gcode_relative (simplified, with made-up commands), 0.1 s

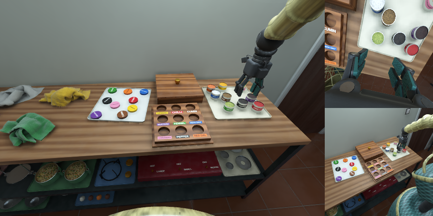R 708 -385 995, -1 0 -100, 6 -100 0, 67. Base. Head 1 41. Camera 134 1 1382, 75 2 -66, 2 -100 0

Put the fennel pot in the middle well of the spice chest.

G91 G1 X11.8 Y6.1 Z-16.6 A0.0 B-0.2 C0.4 S66.8
